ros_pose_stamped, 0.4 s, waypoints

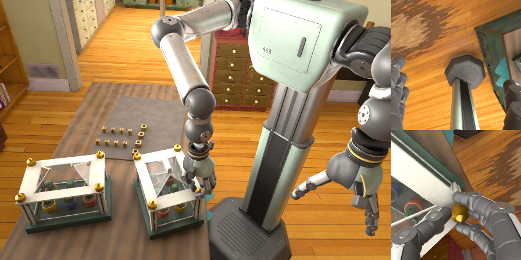R 508 48 166, -3 6 -100, -43 90 7, 19, tips 0 -14 145, 23 5 143, 0 22 148, -23 6 143. L 448 384 377, -1 0 -100, 40 -92 0, 126, tips 0 76 145, 23 -74 147, 0 -74 147, -23 -74 147. Base. Camera 931 440 847, -56 -56 -61, -74 67 6
right_pose: {position: {x: 0.5082, y: 0.0477, z: 0.1664}, orientation: {x: 0.223, y: -0.974, z: -0.032, w: 0.010}}
right_gripper: {position: 0.0191}
right_thumb: {thumb_x: 0.0000, thumb_y: -0.0144, thumb_z: 0.1446}
right_index: {index_x: 0.0230, index_y: 0.0049, index_z: 0.1433}
right_middle: {middle_x: 0.0000, middle_y: 0.0224, middle_z: 0.1485}
right_ring: {ring_x: -0.0230, ring_y: 0.0056, ring_z: 0.1433}
left_pose: {position: {x: 0.4482, y: 0.3836, z: 0.3766}, orientation: {x: -0.979, y: -0.206, z: 0.003, w: 0.001}}
left_gripper: {position: 0.1261}
left_thumb: {thumb_x: 0.0000, thumb_y: 0.0757, thumb_z: 0.1449}
left_index: {index_x: 0.0230, index_y: -0.0741, index_z: 0.1465}
left_middle: {middle_x: 0.0000, middle_y: -0.0741, middle_z: 0.1465}
left_ring: {ring_x: -0.0230, ring_y: -0.0741, ring_z: 0.1465}
base: {forward: 0.0000, left: 0.0000, turn_left: 0.000}

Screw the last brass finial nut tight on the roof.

right_pose: {position: {x: 0.5099, y: 0.0505, z: 0.1684}, orientation: {x: 0.220, y: -0.975, z: -0.018, w: 0.003}}
right_gripper: {position: 0.0222}
right_thumb: {thumb_x: 0.0000, thumb_y: -0.0162, thumb_z: 0.1440}
right_index: {index_x: 0.0230, index_y: 0.0070, index_z: 0.1433}
right_middle: {middle_x: 0.0000, middle_y: 0.0243, middle_z: 0.1483}
right_ring: {ring_x: -0.0230, ring_y: 0.0077, ring_z: 0.1433}
left_pose: {position: {x: 0.4483, y: 0.3837, z: 0.3765}, orientation: {x: -0.979, y: -0.206, z: 0.003, w: 0.001}}
base: {forward: 0.0000, left: -0.0001, turn_left: 0.000}
